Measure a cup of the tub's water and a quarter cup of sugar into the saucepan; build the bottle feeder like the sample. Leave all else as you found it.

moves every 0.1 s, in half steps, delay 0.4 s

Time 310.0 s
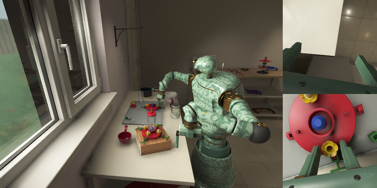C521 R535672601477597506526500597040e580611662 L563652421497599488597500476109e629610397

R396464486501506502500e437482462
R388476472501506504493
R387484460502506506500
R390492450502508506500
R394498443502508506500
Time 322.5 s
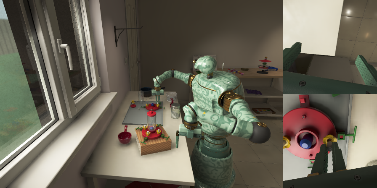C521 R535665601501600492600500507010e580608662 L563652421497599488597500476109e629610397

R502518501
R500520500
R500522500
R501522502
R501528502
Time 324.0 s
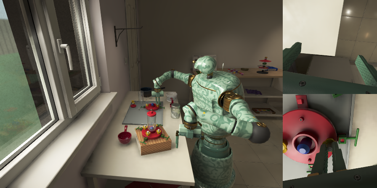C521 R535669601501600492600500507010e580609662 L563652421497599488597500476109e629610397

R500502500
R500504500500500500514
hold
R502500499
hold
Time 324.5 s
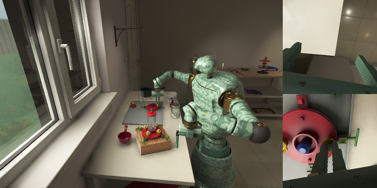C521 R535669601500600492600500507010e580609662 L563652421497599488597500476109e629610397

R502494499
R501466504
R498432509
R495402512e500470500
R489384513504498499500
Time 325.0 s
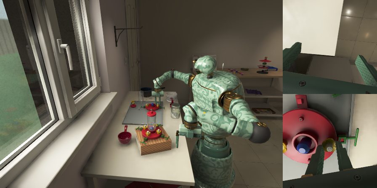C521 R535669601501600492600500507024e580609662 L563652421497599488597500476109e629610397

R474378520506498500500
R457384525511498501500
R433398534515496502500
R412416540520496503521
R392442545524494504500
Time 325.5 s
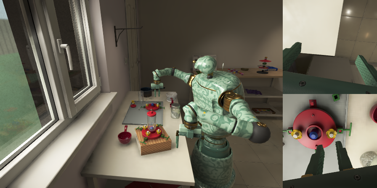C521 R533647604500600493600500508024e580604662 L563652421497599488597500476109e629610397

R381468551528494504500
R377498550528494504500
R378520547528494504500
R386546545528494504500
R395568540525494507500
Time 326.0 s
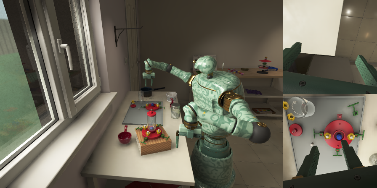C521 R511625614498600509599500512045e569592652 L563652421497599488597500476109e629610397

R414592533521494507500
R435610527516496506500
R455622517512498505500e480558474
R472626510507498504500e489554484
R487616506505498503500
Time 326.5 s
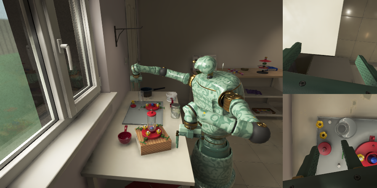C521 R481635626495595531599500517045e552597635 L563652421497599488597500476109e629610397

R496598501
R500558500
R500520500
hold
hold
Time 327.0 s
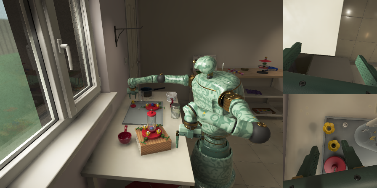C521 R473663629493592538598500518045e546612627 L563652421497599488597500476109e629610397

R508514498
R512528497
R510532497
R504526499
R502516499
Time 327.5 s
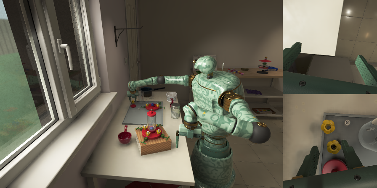C521 R473671629493592539598500518045e546615627 L563652421497599488597500476109e629610397

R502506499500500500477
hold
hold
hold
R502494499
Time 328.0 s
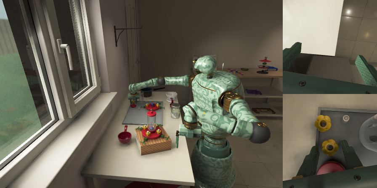C521 R474678629493592539598500518044e547618628 L563652421497599488597500476109e629610397

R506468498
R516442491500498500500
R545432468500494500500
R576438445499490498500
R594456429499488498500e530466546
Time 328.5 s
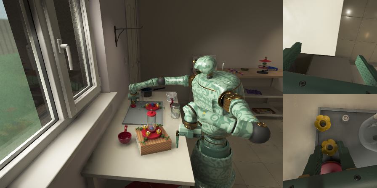C521 R474677628493592539598500518031e547618628 L563652421497599488597500476109e629610397

R600472419499488498500
R603486416499486496500
R605496416501486496500
R604504414501486498500
R597512418499488498500
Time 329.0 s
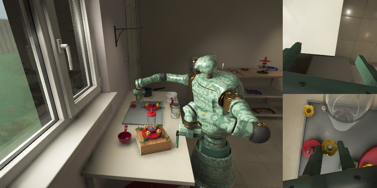C521 R491662616488592538596502526031e553610639 L563652421497599488597500476109e629610397

R574530439499490496500
R548542463499492496500
R524532481
R510510493
R504500499
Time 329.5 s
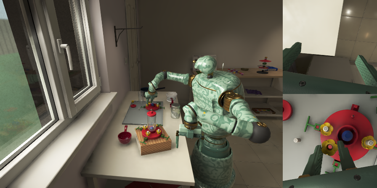C521 R514662595484592537593501537031e554606640 L563652421497599488597500476109e629610397

hold
hold
R500504500
R502510499
R502514499
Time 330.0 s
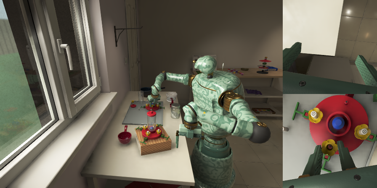C521 R521668590484592536591500541031e553608638 L563652421497599488597500476109e629610397

R500516500
R500518500
R502522501
R502520501
R502526501
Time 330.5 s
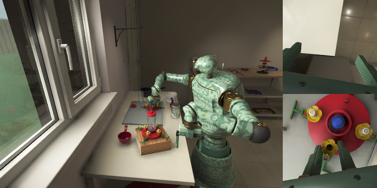C521 R521671590484592536591500541031e553609638 L563652421497599488597500476109e629610397

R502528501
R501524502
R501510502
R502494501
R502492501
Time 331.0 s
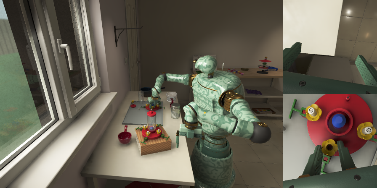C521 R521672590483591537591501541031e553611638 L564652421497599488597500475109e629610397

hold
hold
hold
R500500500
R500502500500500500510
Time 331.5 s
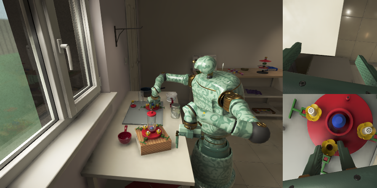C521 R521672590484592535591500541031e553610638 L563652421497599488597500476109e629610397

hold
hold
hold
R500496500
R492478500496498499500
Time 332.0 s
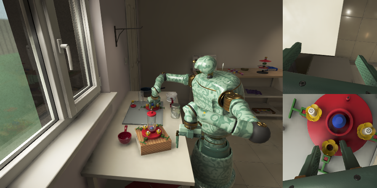C521 R521672590484592535591500541041e553610638 L563652421497599488597500476109e629610397

R477462500491498496489
R446468507481498491500
R413486516473496487500
R396502521469494486500
R393512518469494486500
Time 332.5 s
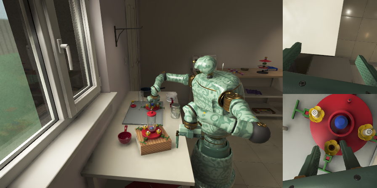C521 R519669590485593533591500541039e553610639 L563652421497599488597500476109e629610397

R408522512472496489500
R428528504479498493500
R461520501489498497500
R487508499
hold
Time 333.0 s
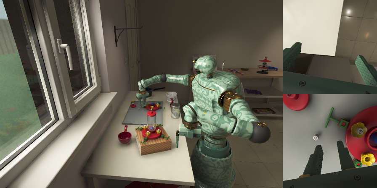C521 R498667594496599512590499545030e553613638 L563652421497599488597500476109e629610397

hold
R504514501
R506526500
R506526500
R502520501
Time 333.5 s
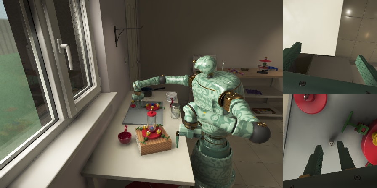C521 R488671594499600502589500546030e550616633 L563652421497599488597500476109e629610397

R502512499
R502506499
hold
hold
R500498500500500500477
